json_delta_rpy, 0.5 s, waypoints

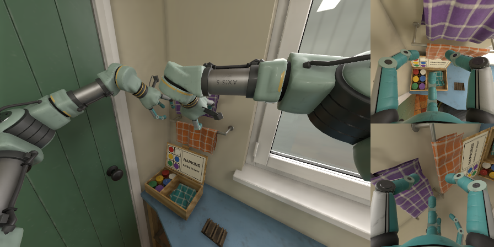R 588 104 527, 82 -8 -57, -29 80 -53, 56, tips 0 -36 147, 31 18 147, -31 18 146. L 652 279 526, 73 -30 -61, 5 -87 48, 56, tips 0 36 147, 31 -18 147, -31 -18 147. Base. Head 16 20. Camera 116 28 671, 90 26 -35, 28 -96 0

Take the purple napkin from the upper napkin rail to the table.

{"right": {"position": {"x": 49.5, "y": -23.1, "z": 108.9}, "rotation": {"roll": 8.2, "pitch": -11.1, "yaw": -15.5}, "thumb": {"thumb_x": 0.0, "thumb_y": 0.5, "thumb_z": 0.0}, "index": {"index_x": 0.1, "index_y": 0.0, "index_z": -0.1}, "middle": {"middle_x": 0.7, "middle_y": -0.5, "middle_z": -0.1}}, "left": {"position": {"x": 54.3, "y": -12.3, "z": 108.6}, "rotation": {"roll": 1.8, "pitch": -14.1, "yaw": -2.3}, "thumb": {"thumb_x": 0.0, "thumb_y": 0.1, "thumb_z": 0.0}, "index": {"index_x": 0.1, "index_y": -0.2, "index_z": 0.0}, "middle": {"middle_x": 0.7, "middle_y": 0.5, "middle_z": -0.1}}, "base": {"forward": 0.0, "left": 0.1, "turn_left": 0.0}}
